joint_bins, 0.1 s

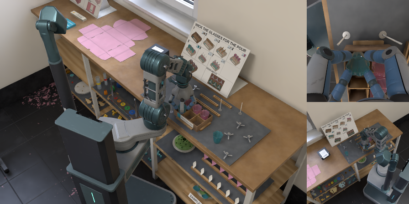R joints 48 -40 -4 141 0 43 59, 409 -160 70, 0 0 -100, 38 -93 0, 43, tips 0 -31 157, 32 0 157, 0 32 157, -31 0 157. Torso joints 541. Base. Camera -783 -666 1385, 62 35 -70, 46 -89 -4

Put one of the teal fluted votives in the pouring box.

128 128 126 128 128 130 128 79 128 126 128 130 128 128 128 130 128 126 128 128 128 128 128 128
